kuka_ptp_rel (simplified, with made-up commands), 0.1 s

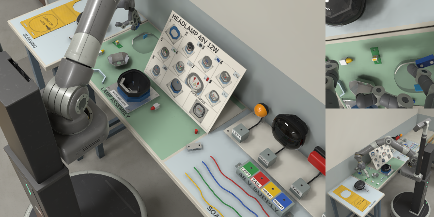R joints -22 51 24 72 -40 84 38, 553 379 82, -19 -6 -98, 94 -28 -17, 135, tips 0 -93 175, 30 107 170, 0 65 179, -30 -24 130. Torso joints 733. Camera -305 -864 1322, 43 47 -77, 75 -66 1

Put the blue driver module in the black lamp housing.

PTP_REL {A1 1.19, A2 -3.39, A3 -0.62, A4 4.05, A5 3.16, A6 -1.90, A7 6.79}
GRIP(152.2)
SET_middle({middle_x 0.0, middle_y 2.4, middle_z -0.8})
